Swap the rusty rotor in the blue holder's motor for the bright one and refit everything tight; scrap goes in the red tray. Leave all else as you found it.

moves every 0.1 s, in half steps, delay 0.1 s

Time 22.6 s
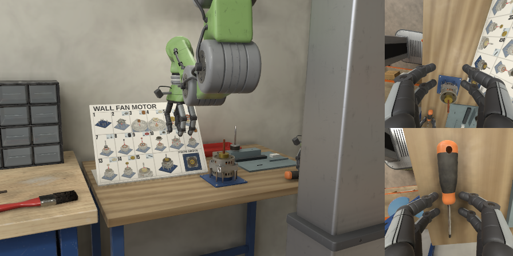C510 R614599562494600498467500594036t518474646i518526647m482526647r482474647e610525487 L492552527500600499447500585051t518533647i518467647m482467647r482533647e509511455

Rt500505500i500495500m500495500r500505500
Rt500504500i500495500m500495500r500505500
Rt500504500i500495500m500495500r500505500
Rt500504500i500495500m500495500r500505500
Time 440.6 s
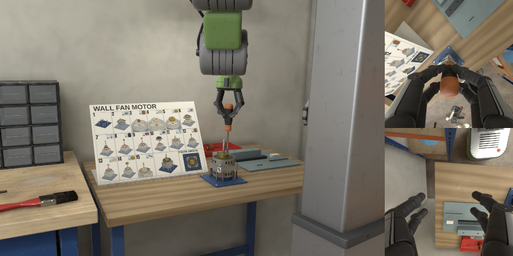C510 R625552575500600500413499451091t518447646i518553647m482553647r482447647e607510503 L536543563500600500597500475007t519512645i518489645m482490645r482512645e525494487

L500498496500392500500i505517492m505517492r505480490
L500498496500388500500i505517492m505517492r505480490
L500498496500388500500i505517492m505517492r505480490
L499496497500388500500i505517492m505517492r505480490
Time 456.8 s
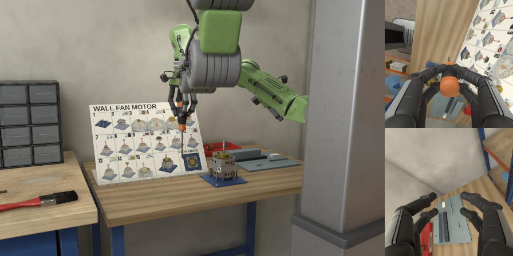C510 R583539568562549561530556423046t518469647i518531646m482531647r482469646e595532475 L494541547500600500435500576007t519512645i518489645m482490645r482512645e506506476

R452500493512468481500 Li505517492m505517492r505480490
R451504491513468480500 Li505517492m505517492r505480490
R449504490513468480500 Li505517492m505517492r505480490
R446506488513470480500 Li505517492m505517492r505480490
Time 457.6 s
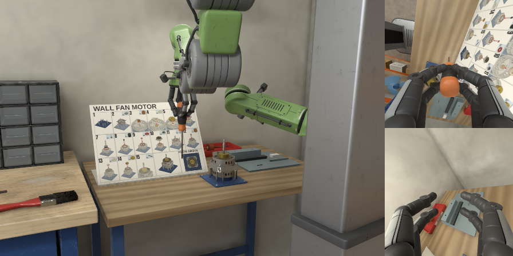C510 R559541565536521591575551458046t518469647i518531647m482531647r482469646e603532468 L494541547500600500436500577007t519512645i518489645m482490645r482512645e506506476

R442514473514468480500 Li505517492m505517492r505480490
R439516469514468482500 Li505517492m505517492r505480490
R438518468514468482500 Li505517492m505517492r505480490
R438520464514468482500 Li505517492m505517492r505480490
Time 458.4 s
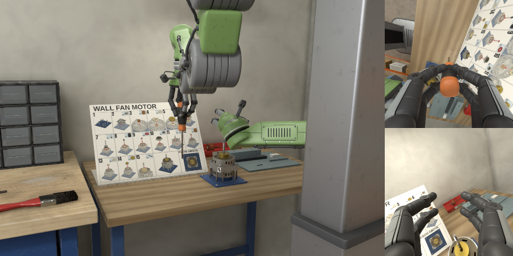C510 R532548551494496600595530507046t518469647i518531646m482531647r482469646e608534468 L494541547500600500436500577007t519512645i518489645m482490645r482512645e506506476

R443530444515468483500 Li505517492m505517492r505480490
R443532440517468484500 Li505517492m505517492r505480490
R444534438518468482500 Li505517492m505517492r505480490
R447534437518468482500 Li505517492m505517492r505480490
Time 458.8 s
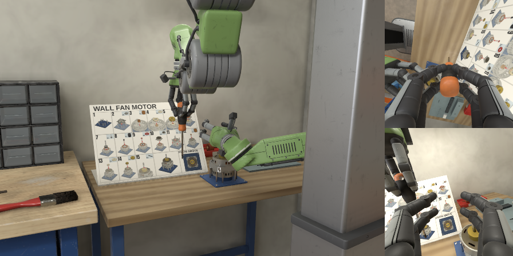C510 R519555539470486594593516532046t518469647i518531647m482531647r482469646e608535469 L494541547500600500436500577007t519512645i518489645m482490645r482512645e506506476

R446532443517470484500 Li505517492m505517492r505480490
R446522474513476488500 Li505517492m505517492r505480490
R446510508509482491500 Li505517492m505517492r505480490
R459500524505490496500 Li505517492m505517492r505480490
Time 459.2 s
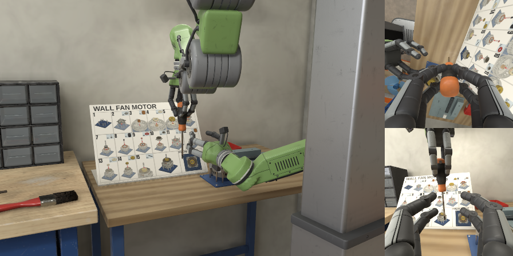C510 R506561530451481585586502551046t518469647i518531647m482531647r482469646e604537470 L494541547500600500436500577007t519512645i518489645m482490645r482512645e506506476

R477496522 Li505517492m505517492r505480490
R494494512 Li505517492m505517492r505480490
R500496504 Li505517492m505517492r505480490
Li505517492m505517492r505480490
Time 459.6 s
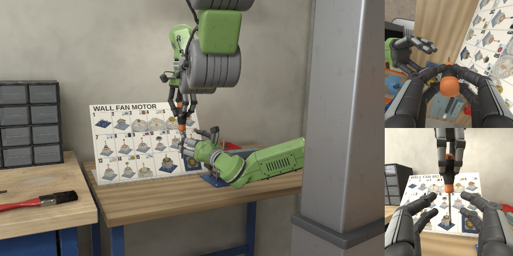C510 R501561534448480583585500553046t518469647i518531647m482531647r482469646e602537470 L494541547500600500436500577007t519512645i518489645m482490645r482512645e506506476

Li505517492m505517492r505480490
Li505517492m505517492r505480490
R497498501498500499500 Li505517492m505517492r505480490
R495496506494500495500 Li505517492m505517492r505480490
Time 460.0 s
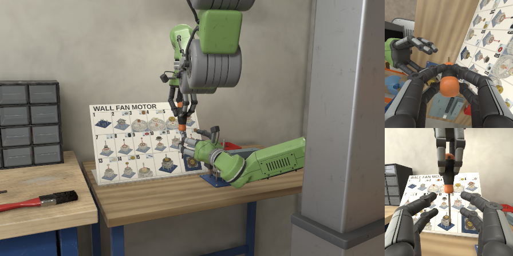C510 R501560534448481583585500553046t518469647i518531647m482531647r482469646e601537470 L494541547500600500436500577007t519512645i518489645m482490645r482512645e506506476

R490492515487500491500 Li505517492m505517492r505480490
R486490522483500489500 Li505517492m505517492r505480490
R485490526481500488500 Li505517492m505517492r505480490
R482488527483500489500 Li505517492m505517492r505480490
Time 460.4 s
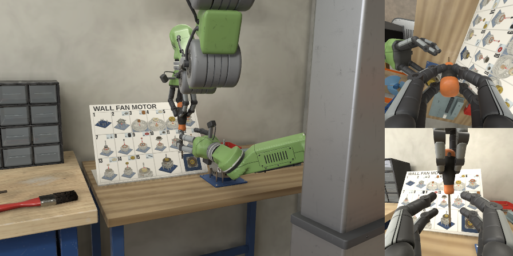C510 R499560539447492584585500553046t518469647i518531647m482531647r482469646e602534470 L494541547500600500436500577007t519512645i518489645m482490645r482512645e506506476

R483488525488500492500 Li505517492m505517492r505480490
R484492523 Li505517492m505517492r505480490
R487494520 Li505517492m505517492r505480490
R490494515 Li505517492m505517492r505480490
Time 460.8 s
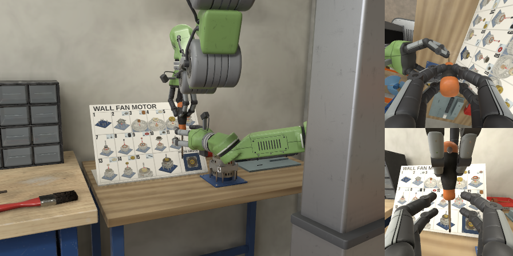C510 R495558544447501585585499553046t518469647i518531647m482531647r482469646e598533471 L494541547500600500436500577007t519512645i518489645m482490645r482512645e506506476

R495496506 Li505517492m505517492r505480490
Li505517492m505517492r505480490
Li505517492m505517492r505480490
Li505517492m505517492r505480490
R501498498t500503500i500497500m500497500r500502500 Li505517492m505517492r505480490
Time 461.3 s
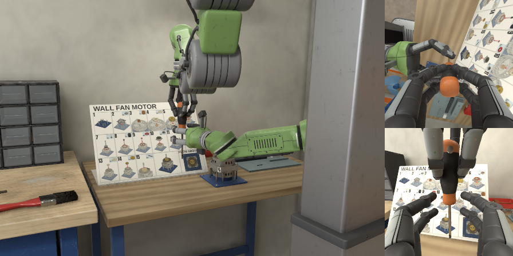C510 R494558546447501585585499553046t518469647i518531647m482531647r482469646e598533471 L494541547500600500436500577007t519512645i518489645m482490645r482512645e506506476

Rt500505500i500495500m500495500r500505500 Li505517492m505517492r505480490
Rt500505500m500495500 Li505517492m505517492r505480490
Rt500505500i500495500m500495500r500504500 Li505517492m505517492r505480490
Rt500505500i500495500m500495500r500504500 Li505517492m505517492r505480490
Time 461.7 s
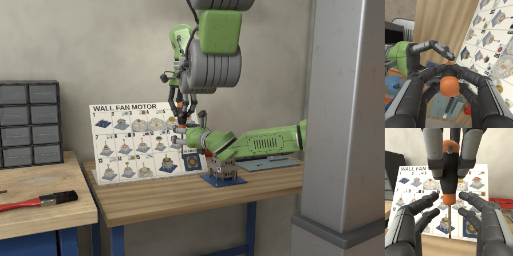C510 R494558546447501585585499553035t518475647i518526646m482526647r482474646e598533471 L494541547500600500436500577007t519512645i518489645m482490645r482512645e506506476

Rt500505500i500495500m500495500r500504500 Li505517492m505516492r505480490
Rt500505500i500495500m500495500r500504500 Li505517492m505516492r505480490
Rt500505500i500495500m500495500r500504500 Li505517492m505517492r505480490
Rt500505500i500495500m500495500r500504500 Li505517492m505517492r505480490
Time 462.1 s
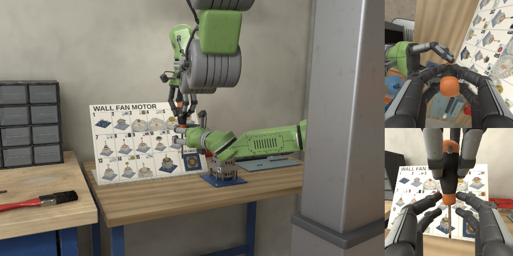C510 R494557546447501585585499553024t518481647i518521647m482520647r482478646e598533471 L494541547500600500436500577007t519512645i518489645m482490645r482512645e506506476

Rt500501500i500500499m500495500r500504500 Li505517492m505517492r505480490
Ri500500499m500495500r500504500 Li505517492m505516492r505480490
Rt500500499m500495500r500504500 Li505517492m505516492r505480490
Ri500501500m500495500r500504500 Lt498489495i505517492m505517492r505480490
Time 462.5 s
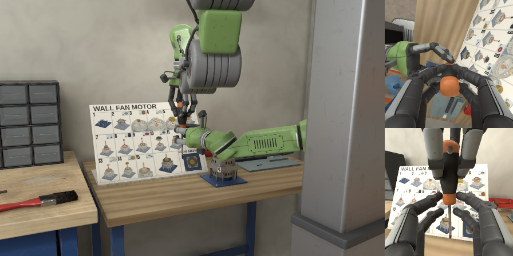C510 R494557546447501585585499553024t518481647i518521646m482514647r482483646e598533471 L494541547500600500436500577007t519512645i518489645m482490645r482512645e506506476

Rm500495500r500504500 Li505517492m505517492r505480490
Rm500495500r500504500 Li505517492m505517492r505480490
Rm500495500r500504500 Li505517492m505517492r505480490
Rm500500499r500504500 Li505517492m505517492r505480490
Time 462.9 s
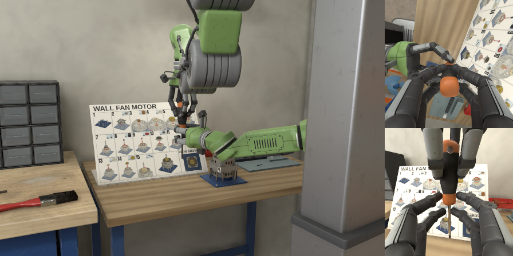C510 R494557546447501585585499553025t518481647i518522646m482510647r482488646e598533471 L494541547500600500436500577007t519512645i518489645m482490645r482512645e506506476

Rm500501499r500504500 Li505517492m505517492r505480490
Rr500504500 Li505517492m505517492r505480490
Rr500505500 Li505517492m505517492r505480490
Rr500505500 Li505517492m505517492r505480490
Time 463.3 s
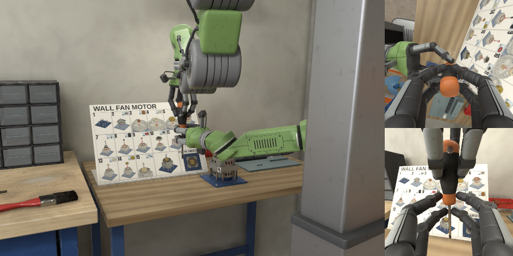C510 R494557546447501585585499553025t518481647i518522646m482511647r482491647e598533471 L494541547500600500436500577007t519512645i518489645m482490645r482512645e506506476

Rt500503499i500496499m500495498r500504498 Li505517492m505517492r505480491
Rt500509497i500488496m500487495r500511494 Li505517492m505517492r505480491
Rt500514495i500480493m500480491r500518490 Li505517492m505517492r505480490
Rt500514494i500480492m500480490r500520489 Li505517492m505517492r505480490
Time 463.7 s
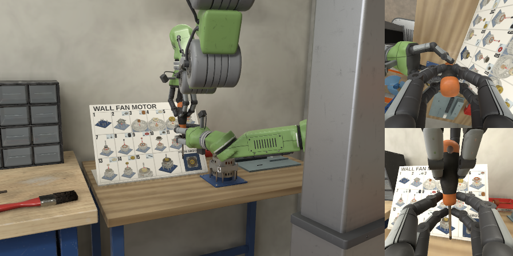C510 R494557546447501585585499553020t518483646i518519646m482509646r482494646e598533471 L494541547500600500436500577007t519512646i518489645m482490645r482512646e506506476

Ri500481493r500519490 Li505517492m505517492r505480490
Rr500517491 Li505517492m505517492r505480490
Rt500513495m500488494r500512494 Li505517493m505516493r505479490
Rr500511494 Li505517493m505516493r505479490
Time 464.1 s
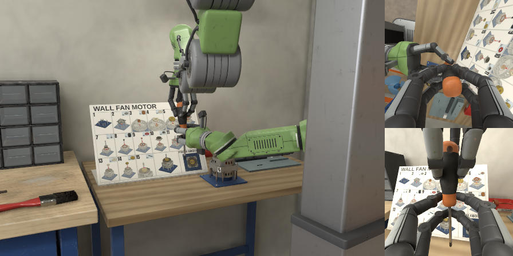C510 R494557546447500585585499553018t518484645i518518645m482504644r482499644e597533471 L494541547501600499436501576007t519513646i518489645m482490645r482513646e506505476

Li505516493m505516493r505479490
Li505516493m505516493r505479490
Lt499491496i503513495m503512495r503484493
Lt500497499i501504499m501504499r501494498
Lt500501500i500499500m500499500r500501500
Lt500501500
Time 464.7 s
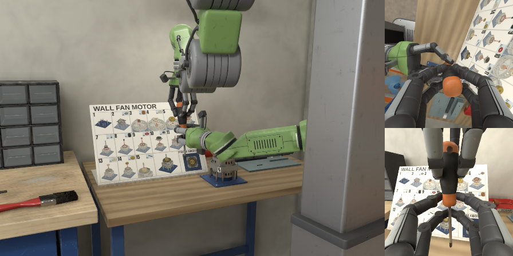C510 R494557546447500585585499553018t518484645i518518645m482504644r482499644e597533471 L494541547501600500436501576009t519514646i518489645m482490645r482514647e506505476

Rm500486492r500513492 Lt499502499i500498500m500497500r500501499
Lt499502499i500497500m500497500r500501499
Lt499506500i500492501m500491501r500505500
Lt499513501i500484501m500484501r500512500
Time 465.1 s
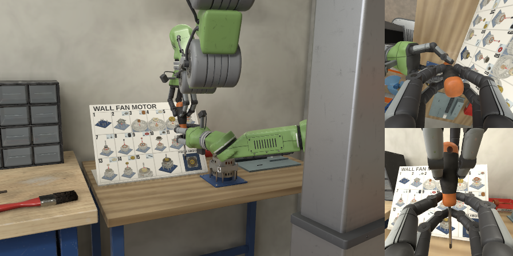C510 R494557546447500585585499553019t518484645i518518645m482505644r482497644e598533471 L494541547500600500436500576016t519517646i518485645m482486645r482517647e506506476

Lt499520500i500482501m500479501r500519499
Lt500516500i500485501
Lt500506500m500492500r500508500
Li500496500m500497500
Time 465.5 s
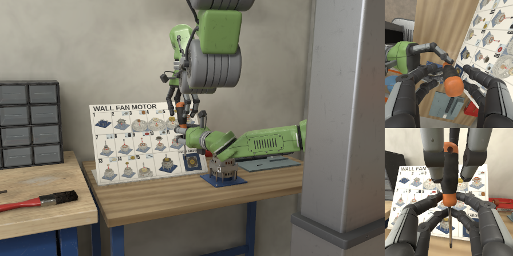C510 R494558546447501585585499553019t518484645i518518645m482506645r482496645e598533471 L494541547500600500436500577053t518536646i518467647m482467646r482535646e506506476

hold
Lt500499500r500499500
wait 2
L495490493
L487480486
L476466477
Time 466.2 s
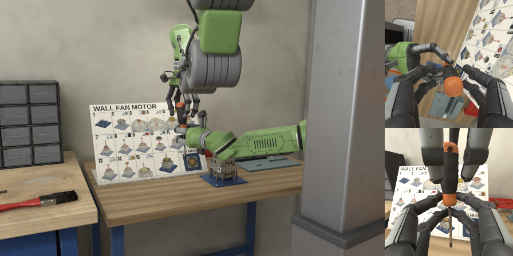C510 R494558546447501585585499553019t518484645i518518645m482506644r482497644e598533471 L493540546500600500436500577052t518534647i518466647m482466646r482534646e505504475

L463456463
L446456448500494500500
R501498498499500502500 L434468437500488500500
R506496505497504505500e497502501 L428494430500482500500e480472443
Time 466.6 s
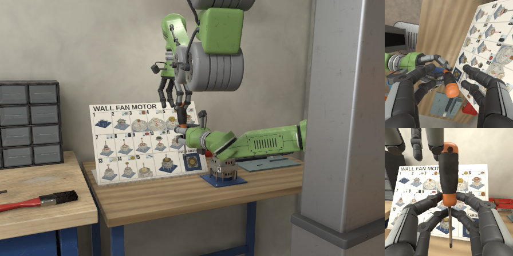C510 R494558546447501585585499553019t518484645i518518645m482506645r482496644e598533471 L483532538500600501433500575052t518534647i518466647m482466646r482534646e502497467

R515492514494508508500e497504501 L428520425498474499500e484488440
R522490523490510511500 L430532426497470501500e484512444
R527490530486514513500 L430534426499470502500e483528453
R535486538484518519500 L430532426499472502500e483530458
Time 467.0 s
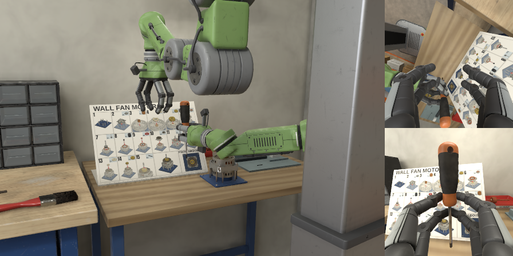C510 R498556550452502587587508548019t518484645i518518645m482506645r482496644e598533471 L468536522500600501421500561052t518534647i518466647m482466646r482534646e498498454

R542484542482520522500 L430534426497472501500e484526460
R545484543481522524500 L430534426498470499500
R550484543480524526500 L431534424500470500500
R549486541480524526500 L431534424499472502500
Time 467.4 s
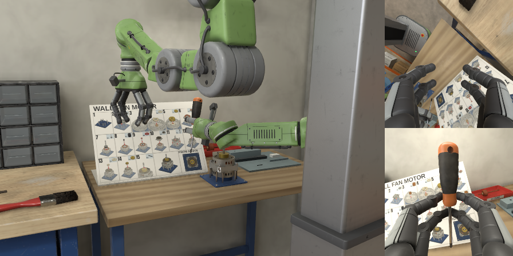C510 R507554560464508593590529532019t518484645i518519645m482506645r482496644e598533471 L452543507501600501409501542052t518534647i518466647m482466646r482534646e495504445

R551486537483526525500e494486504 L432532427499472502500
R552488535483526525500 L439528435499474502500
R552490535483524525500 L451524446499480502500
R552490534485526526500 L465516462497486501500
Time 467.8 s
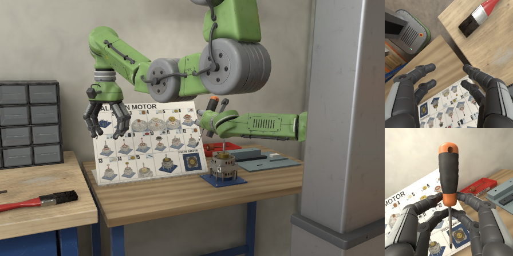C510 R518551568479516597587549511019t518484645i518519645m482506645r482496644e598530471 L438550492500600501403500523052t518534647i518466647m482466646r482534646e492509440

R553490532486526527500 L481508477499490502500
R552490529486526527500 L492504489
R553492525486526527500 L500500496
R553494523486526527500
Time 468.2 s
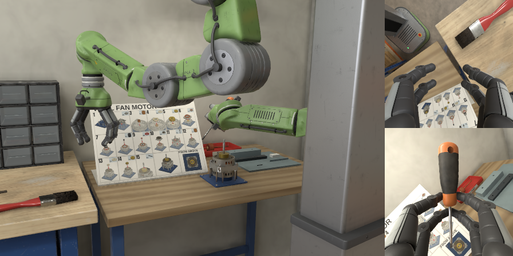C510 R529550575494524597575565489019t518484645i518519645m482507645r482496644e597529472 L434552488500600500402500518052t518534647i518466647m482466646r482534646e491510439

R552494522489528526500
R551496519489528526500
R552496517489528526500
R553496516489528526500
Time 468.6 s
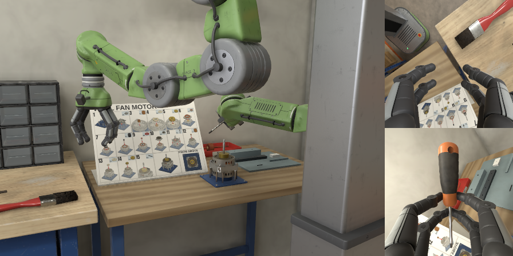C510 R540550580507532594557576470019t518484645i518519645m482507645r482496644e596528473 L434552488500600500402500518052t518534647i518466647m482466646r482534646e491510439

R552498513489528526500
R551500510491528527500
R550500508492528525500
R550500508492530525500
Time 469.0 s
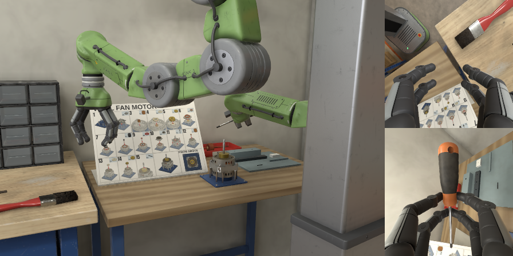C510 R551550583519542589533583454019t518484645i518519645m482507645r482496644e596527474 L434552488500600500402500518052t518534647i518466647m482466646r482534646e491510439

R548502507492530525500
R547504504494530524500
R546504501494530524500
R545506500494530524500
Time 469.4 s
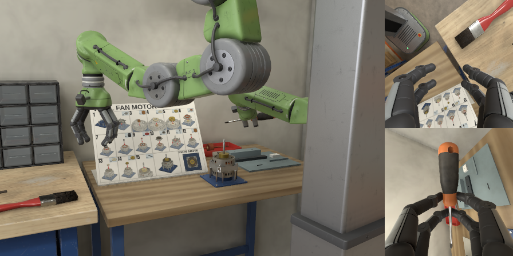C510 R562551584529551581507584446019t518484645i518519645m482507645r482496644e595527476 L434552488500600500402500518052t518534647i518466647m482466646r482534646e491510439

R543506500493528523500
R528504498495518513500
hold
hold
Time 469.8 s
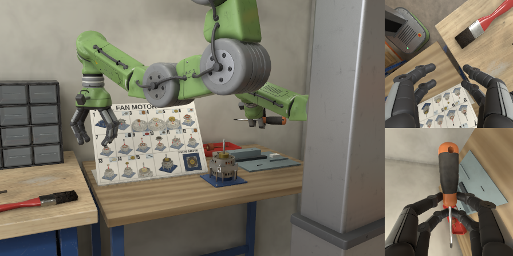C510 R569553584534558574487581443019t518484645i518519646m482507645r482496644e594526477 L434552488500600500402500518052t518534647i518466647m482466646r482534646e491510439

R501498498500500500500
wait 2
R503498499 L503498499
L504498500
R503498499
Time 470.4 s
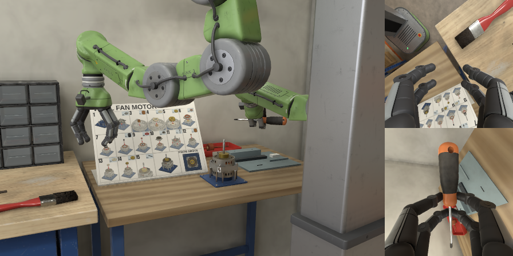C510 R569553584534558574487581443019t518484645i518519646m482507645r482496644e594526477 L434552488500600500402500518052t518534647i518466647m482466646r482534646e491510439

L503500499
hold
hold
R519504498499512511500
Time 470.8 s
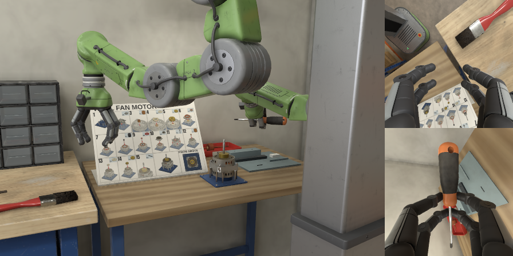C510 R569552584534558574487581443019t518484645i518519646m482507645r482496644e594526477 L434552488500600500402500518052t518534647i518466647m482466646r482534646e491510439

R536508496496526521500
R541508494494532524500
R540510496495532522500
R537510499495532522500
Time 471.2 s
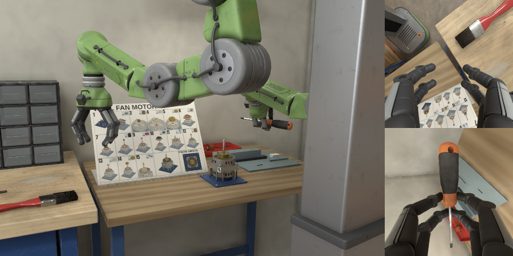C510 R577555583539566565462575446019t518484645i518519646m482507645r482496644e594525479 L434552488500600500402500518052t518534647i518466647m482466646r482534646e491510439

R531510500497532523500
R531512496497532523500
R535512489496532521500
R538512483496532521500
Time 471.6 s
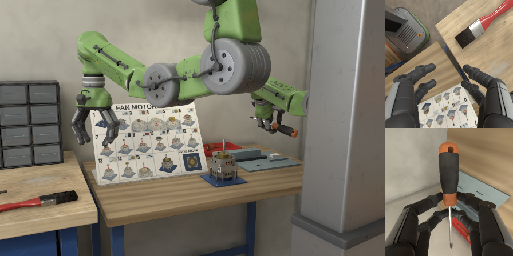C510 R584558582541574553439566456019t518484645i518519646m482507645r482496644e594524481 L434552488500600500402500518052t518534647i518466647m482466646r482534646e491510439

R537514481496534521500
R534514482496534521500
R531516482496534521500
R530516486496534521500
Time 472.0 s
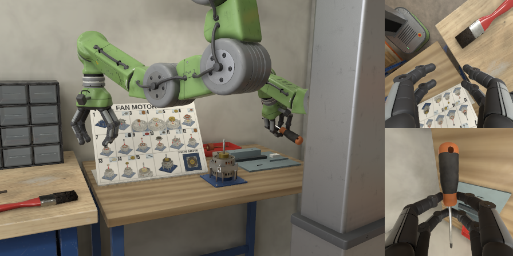C510 R591562578541582541420554473019t518484645i518519646m482507645r482496644e595523482 L434552488500600500402500518052t518534647i518466647m482466646r482534646e491510439

R527516487497534519500
R525516486497534519500
R526518484497534519500
R523518485497534519500
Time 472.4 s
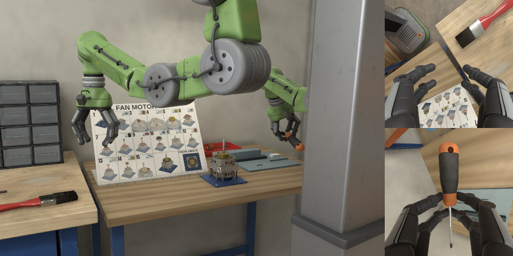C510 R596566575537588529409541494019t518484645i518519646m482507645r482496644e595521484 L434552488500600500402500518052t518534647i518466647m482466646r482534646e491510439

R523516485497534519500
R521518486497534519500
R521518486497534519500
R521518486498534517500
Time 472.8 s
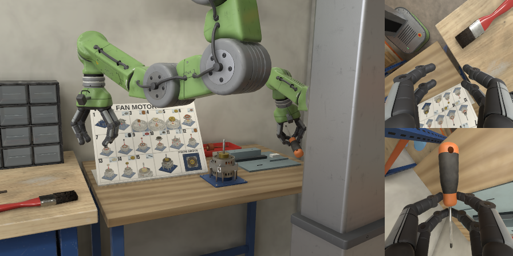C510 R601570572531593518405528517019t518484645i518519646m482507645r482496644e597520485 L434552488500600500402500518052t518534647i518466647m482466646r482534646e491510439

R521518486496534516500
R518520487495536518500
R516520486495536518500
R516520486496534516500t500512495i500480492
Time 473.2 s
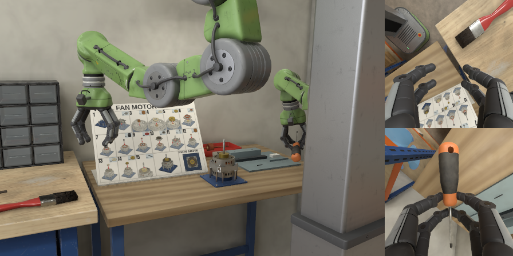C510 R604575569522597508410517541019t518484645i518519646m482507645r482496644e598519487 L434552488500600500402500518052t518534647i518466647m482466646r482534646e491510439

R518518487496534516500
R517518489496536516500
R515520488496536516500
R514520489496536516500
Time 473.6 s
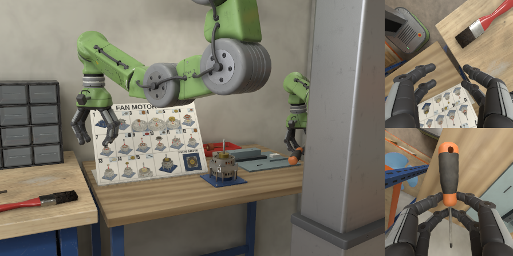C510 R607580567511599501423508563019t518484645i518519645m482507645r482496644e600518489 L434552488500600500402500518052t518534647i518466647m482466646r482534646e491510439

R516518490496534516500
R516518490496534516500
R517520489496536516500
R517518489494536515500
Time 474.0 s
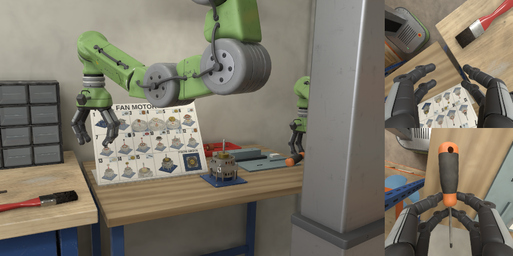C510 R610584565499600497441502581019t518484645i518519645m482507645r482496644e602518490 L434552488500600500402500518052t518534647i518466647m482466646r482534646e491510439

R516516490494534515500
R514514494495530513500
R513512493496524512500
R510508494498518508500
